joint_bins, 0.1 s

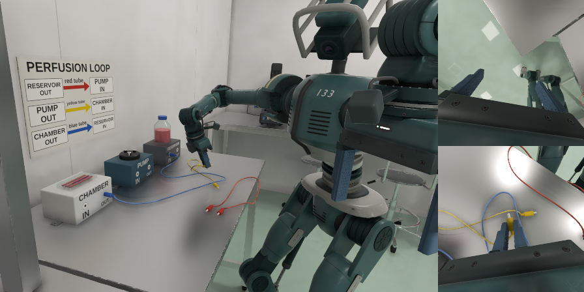R joints 78 69 -90 117 -85 98 40, 309 -317 84, -37 -5 -93, -14 99 0, 12. L joints -7 116 13 100 116 -91 15, 380 447 294, 0 0 -100, 0 -100 0, 110. Torso joints 378. Base. Camera 684 646 454, -39 -88 -27, -92 39 5

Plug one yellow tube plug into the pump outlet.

129 124 127 126 120 132 104 1 128 128 128 128 128 128 128 255 128 128 128 128
